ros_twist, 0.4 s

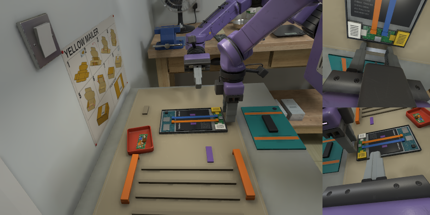R 494 -116 90, -2 89 -45, 100 2 0, 0. L 404 -5 39, 0 0 -100, 2 -100 0, 43. Base. Camera 522 568 449, 14 -83 -55, -99 -10 -10

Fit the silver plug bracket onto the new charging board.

right_twist: {linear: {x: 0.000, y: 0.000, z: 0.000}, angular: {x: 0.00, y: 0.00, z: 0.00}}
right_gripper: {position: 0.000}
left_twist: {linear: {x: 0.062, y: 0.002, z: -0.005}, angular: {x: 0.00, y: 0.00, z: 0.00}}
left_gripper: {position: 0.033}
cmd_vel: {linear: {x: 0.000, y: 0.000}, angular: {z: 0.000}}
